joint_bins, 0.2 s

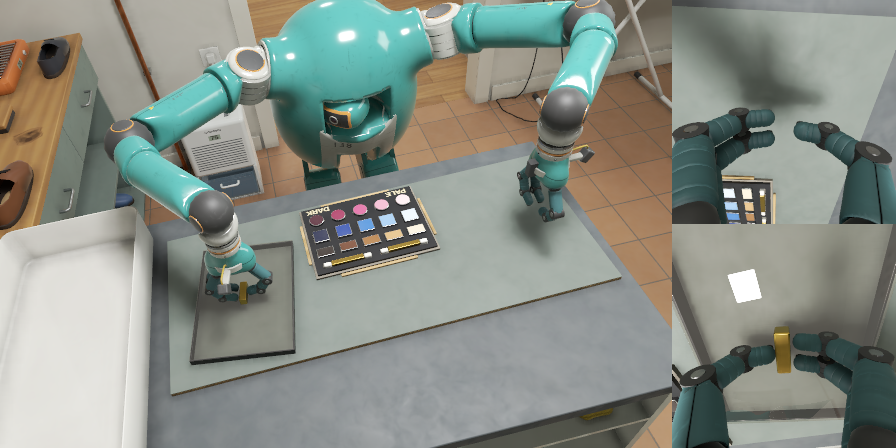R joints 96 79 -62 92 -85 93 -45, 541 -338 31, 0 0 -100, -16 -99 0, 16, tips 0 -17 130, 12 16 131, -12 16 130. L joints 121 73 -86 90 -74 90 42, 552 257 87, -1 0 -100, 100 -1 -1, 17, tips 0 18 129, 12 -17 130, -12 -16 130. Torso joints 400. Base. Camera 1187 -213 877, -67 8 -74, 22 97 -10

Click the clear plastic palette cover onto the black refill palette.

126 127 127 128 127 126 128 19 128 130 128 128 126 128 128 126 128 128 128 128 128 128 128 128 34 128 128 128 128 128 128 128 128 128 128 128 128 128
